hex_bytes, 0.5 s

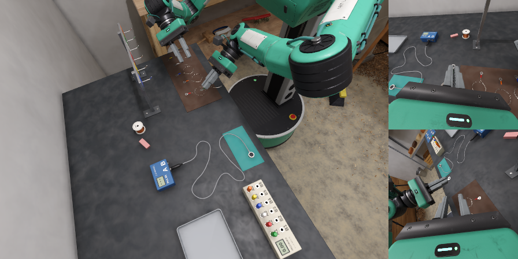R -101 548 612, 40 63 -66, -88 47 -8, 26. L -24 602 512, -67 55 -49, -42 26 87, 3. Camera 1560, -10 88 47, 99 11 0

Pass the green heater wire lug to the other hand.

A48775634738815C66C37A027207697EE84CA11F5C
